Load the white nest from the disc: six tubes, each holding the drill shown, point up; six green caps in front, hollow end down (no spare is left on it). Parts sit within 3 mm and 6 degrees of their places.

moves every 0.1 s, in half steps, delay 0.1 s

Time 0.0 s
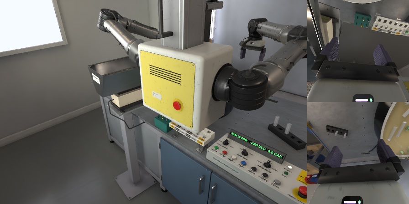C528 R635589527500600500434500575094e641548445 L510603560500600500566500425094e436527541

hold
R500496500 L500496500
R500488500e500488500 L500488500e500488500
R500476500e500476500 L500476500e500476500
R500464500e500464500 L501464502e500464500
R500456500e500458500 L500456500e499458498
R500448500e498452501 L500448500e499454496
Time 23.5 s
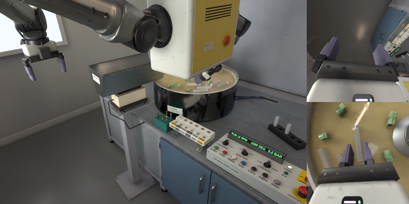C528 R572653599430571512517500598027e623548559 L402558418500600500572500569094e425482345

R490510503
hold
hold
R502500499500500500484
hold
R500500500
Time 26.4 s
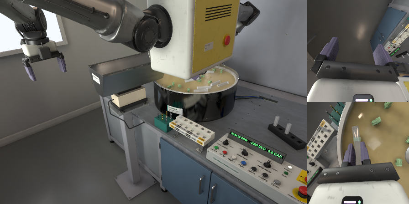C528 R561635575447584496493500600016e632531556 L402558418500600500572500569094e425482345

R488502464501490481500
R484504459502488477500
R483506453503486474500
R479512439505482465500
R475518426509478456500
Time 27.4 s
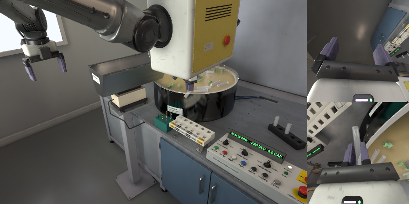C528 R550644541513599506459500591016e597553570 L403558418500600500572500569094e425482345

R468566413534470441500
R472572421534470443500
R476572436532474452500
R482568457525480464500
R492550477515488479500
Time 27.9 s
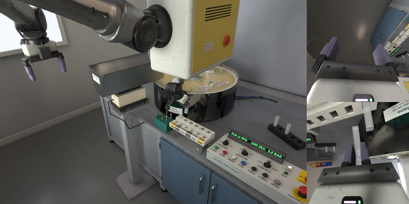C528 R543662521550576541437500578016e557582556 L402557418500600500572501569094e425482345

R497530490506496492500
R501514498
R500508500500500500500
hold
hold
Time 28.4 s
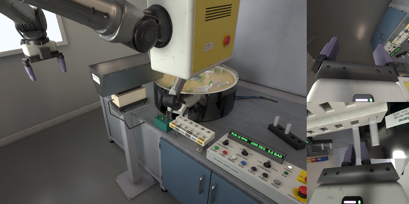C528 R542668520554571546435500576016e554586552 L403558418500600500572500569094e425482345

hold
R502502499
R502508499
R500514500
R500516500
R500520500
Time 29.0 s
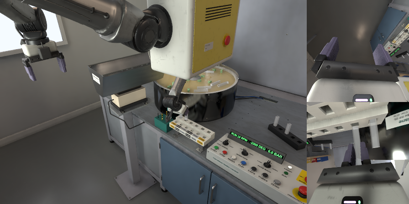C528 R542670520554571546435500576016e554587551 L402558418500600500572500569094e425482345

R500526500
R500532500
R500532500
R500526500
R499518498
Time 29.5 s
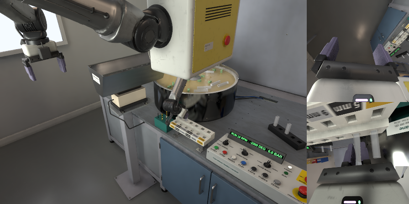C528 R542677520554571546435500576016e553590548 L403558418500600500572500569094e425482345

hold
R500502500
hold
hold
R500500500500500500510
hold
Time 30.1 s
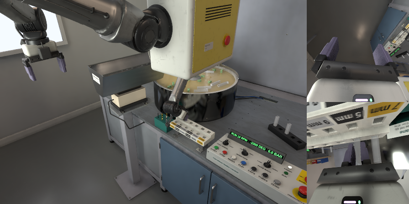C528 R542678519553571546435500576016e553591547 L403558418500600500572500569094e425482345

hold
hold
hold
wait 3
R490476492
R482450486
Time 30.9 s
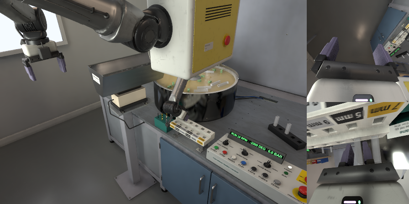C528 R542677519554571546435500576026e552590548 L403558418500600500572500569094e425482345

R484414494498504501500
R497390511499508502500
R510376535497514505500
R520380550495518505500e556416574
R529390567494524508500
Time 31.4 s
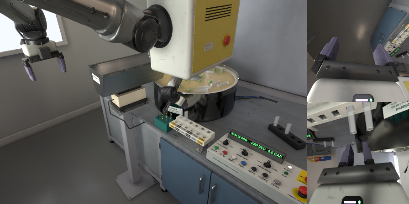C528 R541650523554574539441500581026e559576562 L402558418500600500572500569094e425482345

R536400577494526508500
R543416590494530510500
R549434601495532512500
R553458610494534514500
R556480613494536514500
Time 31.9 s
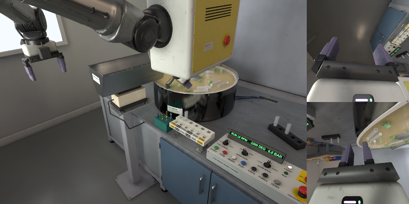C528 R552631547554582520465500594026e588552573 L402558418500600500572500569094e425482345

R556510611496536516500
R551538602498534515500
R542560576499528513500
R530568548500520508500
R516556520500510506500
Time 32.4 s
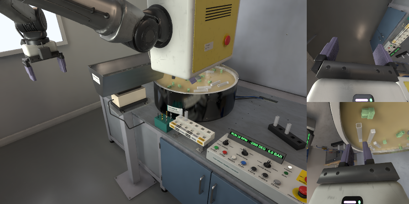C528 R564640569548588504492500600026e603547570 L403558418500600500572500569094e425482345

R506536507
R501518502
Re491498505
hold
hold
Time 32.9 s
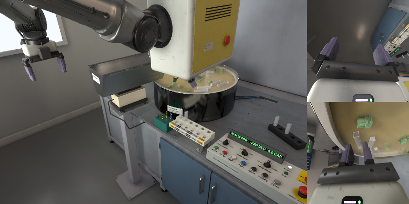C528 R564645570546588503493500600026e602548570 L403558418500600500572500569094e425482345

R502500499
hold
hold
hold
R506516498
R513532496500502500500
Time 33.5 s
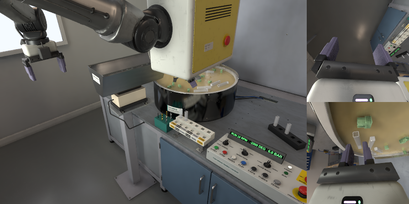C528 R565646570546588503493500600026e602548570 L402558418500600500572500569094e425482345

R517542495
R516538500
R513530501
R508520500
R504510501
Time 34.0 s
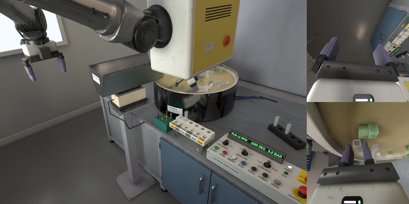C528 R568655570547588503494500600026e600552569 L403558418500600500572500569094e425482345

hold
hold
R500500500500500500484
hold
hold
hold
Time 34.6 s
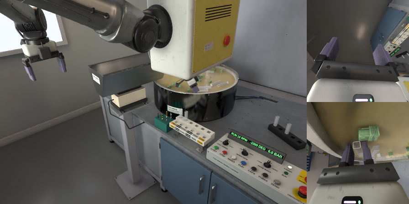C528 R569655570547588503493500600017e600553569 L403558418500600500572500569094e425482345

hold
hold
R500500500500500500494
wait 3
R499476498
R498448494
R494418479500492500500
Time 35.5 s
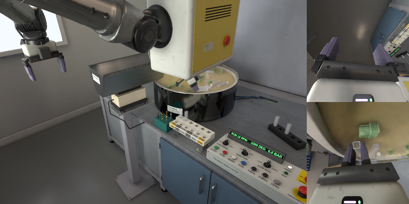C528 R568648569546589503493500600016e603550569 L403558418500600500572500569094e425482345

R490410455500484506500
R479430425496474530500
R471460402489468557500
R466488391481466574500
R462508392474468580500
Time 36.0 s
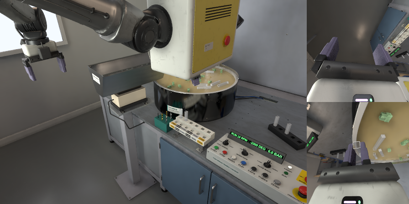C528 R563636550513599504471500596016e619540564 L403558418500600500572500569094e425482345

R463522396470470579500
R466530399465470578500
R470538407463472575500e501516496
R474544414461476569500
R476546430466480559500
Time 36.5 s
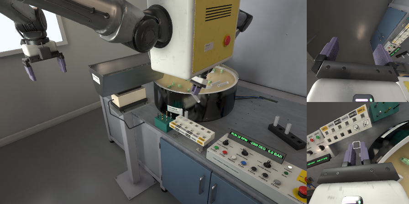C528 R555644526453583470448501585016e623542560 L403558418500600500572500569094e425482345

R482546443470482550500
R487548452472482543500e409560531
R491556459471484537500
R496558464475486530500
R497542480486492518500
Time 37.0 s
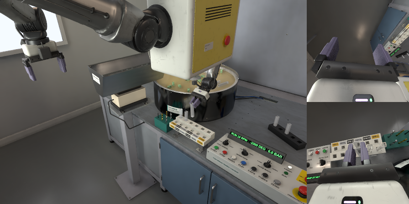C528 R551658514434551445436500577016e602559566 L403558418500600500572500569094e425482345

R498526492494498508500
R502512499498500501500
R500506500
hold
hold
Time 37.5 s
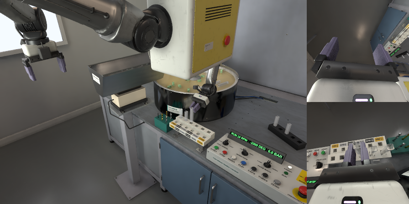C528 R551661513433547442435500576016e599564565 L403558418500600500572500569094e425482345

hold
R500504500
R500508500
R500512500
R500516500
R500522500501500502500
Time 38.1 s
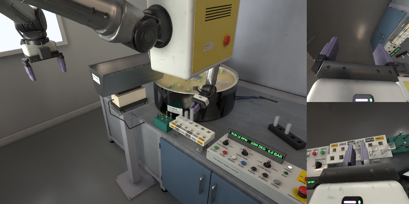C528 R551664513433547442435500576016e598565564 L403558418500600500572500569094e425482345

R499526498
R500530500
R500532500
R500528500
R500520500
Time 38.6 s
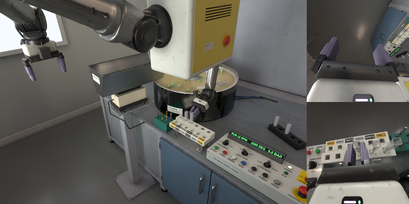C528 R551671512433547442435500576016e594572561 L403558418500600500572500569094e425482345

R500510500
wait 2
R501500502
R501500502500500500510
R500500500
R499500498
hold
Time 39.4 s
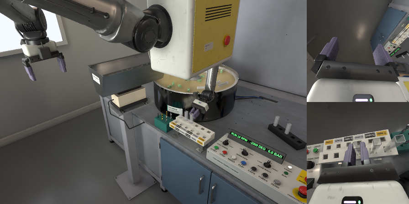C528 R551672513433547443435500576016e594573561 L403558418500600500572500569094e425482345

hold
hold
hold
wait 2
R514482513
R531460529499506498503
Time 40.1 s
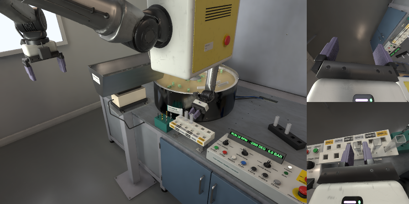C528 R551672512433547442435500576026e595572561 L402558418500600500572500569094e425482345

R546436554501534496500e598432500
R550422569503564495500
R555420578502584493500
R551428586502592493500
R551438588502598493500
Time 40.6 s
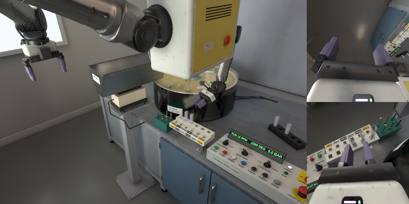C528 R563655528417551479475501597029e623553557 L403558418500600500572500569094e425482345

R557448586500598492500
R559456585498598492500
R559462587498598492500
R562470582496598493500
R565476579496598493500
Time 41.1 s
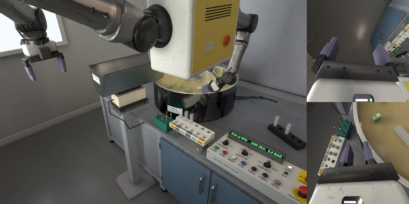C528 R577642551433557547558500582029e633541553 L403558418500600500572500569094e425482345

R567482579494598493500
R566488575493598496500
R565492571493598498500
R566496567493598498500
R566500565492598500500
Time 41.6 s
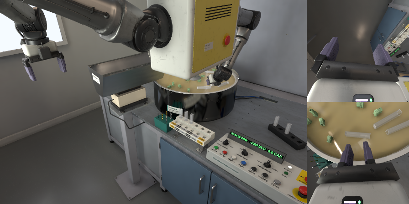C528 R594638570493563577600500509029e633538553 L403558418500600500572500569094e425482345

R565506561492598502500
R561512556492598502500e478506518
R558516551493594504500
R547518543495584504500
R540520531495570504500
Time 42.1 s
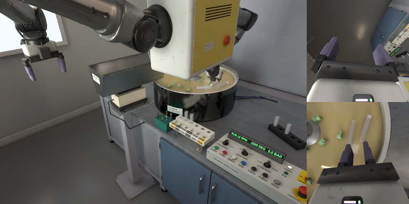C528 R610641585550569553573501432029e629540557 L402558418500600500572500569094e425482345

R524518518497546503500
R516512512499526502500
R508508506
R503504503500504500500
hold
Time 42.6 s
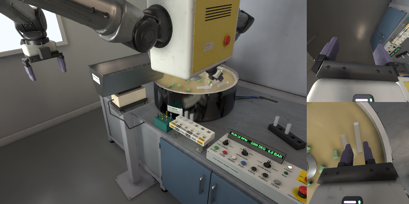C528 R615644589562571535549500413029e627542558 L403558418500600500572500569094e425482345

hold
hold
R514516506500498500500
R526534512
R531542514
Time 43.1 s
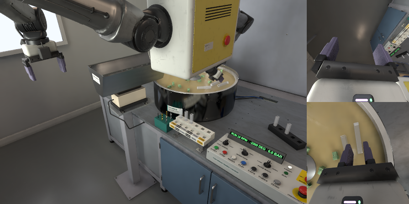C528 R618647590562570535549500413029e626544558 L403558418500600500572500569094e425482345

R527538513
R520528513
R515520508
hold
R502504499
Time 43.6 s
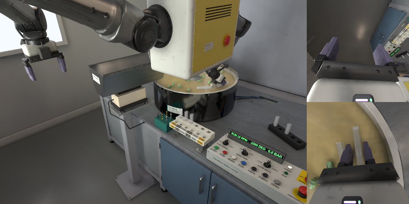C528 R622654593562571535549500413029e624548558 L402558418500600500572500569094e425482345

R500500500
R500500500500500500481
hold
hold
hold
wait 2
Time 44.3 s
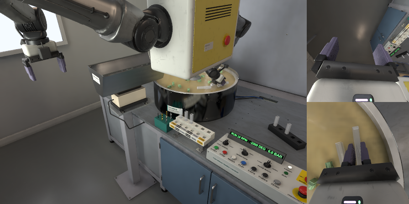C528 R622654593562571535549500413017e624548558 L403558418500600500572500569094e425482345

hold
R500500500500500500493
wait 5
R500474500
R496448495
R485424475500498500500
R465418447499496502500
R443432422493494512500
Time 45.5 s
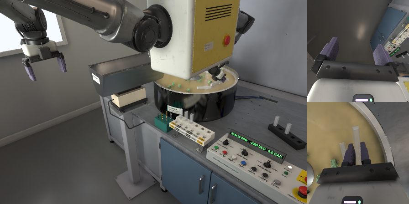C528 R620643589561571535550500414017e630538556 L403558418500600500572500569094e425482345

R430458405487494522500
R423482395480494533500
R420498389474494542500
R419510387469494546500
R419518386466494549500
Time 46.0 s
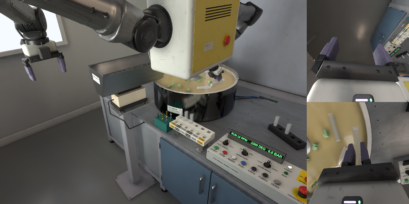C528 R602635564538589526555501416017e635530553 L403558418500600500572500569094e425482345

R417524386464494551500
R417530388464494551500
R417536388462492552500
R417542388461492554500
R420548391461494552500e473556514
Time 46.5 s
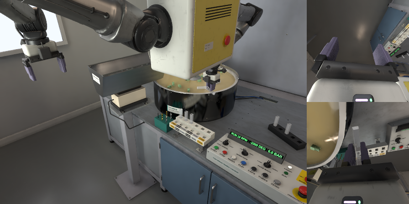C528 R581642535495600497560500420017e634536554 L403558418500600500572500569094e425482345

R425556394461494552500
R428564404461494552500
R437570407459494549500
R449570427466494543500
R463564448474496532500
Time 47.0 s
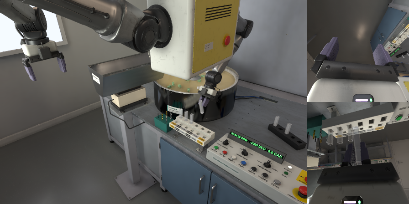C528 R563658510455581463564500423017e623557555 L403558418500600500572500569094e425482345

R481550470483498519500
R490532488492498508500
R499516498
R500508500
hold
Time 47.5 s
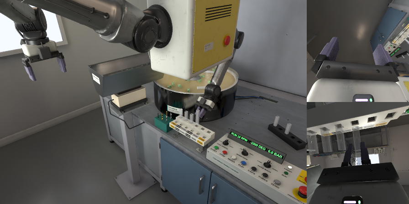C528 R560668505447571454566500424017e616566555 L402558418500600500572500569094e425482345

hold
hold
hold
R501504502
R501508502
R501512502
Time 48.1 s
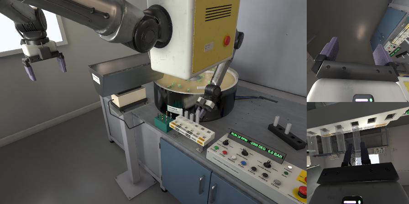C528 R560668505447571454566500424017e616566555 L403558418500600500572500569094e425482345

R502516499
R502522499
R500526500
R500534500
R500532500
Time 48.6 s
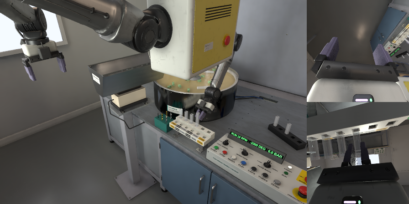C528 R560675505446571454566500424017e614570554 L403558418500600500572500569094e425482345

R500526500
R502518501
hold
hold
hold
